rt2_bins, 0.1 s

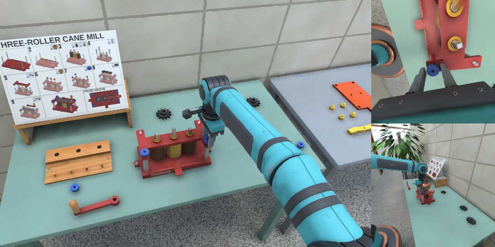R 540 -200 140, 0 1 -100, 95 -32 0, 37. Camera 127 289 869, 51 -47 -72, -65 -76 4

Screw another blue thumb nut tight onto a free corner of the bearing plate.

0 128 128 128 128 128 168 169
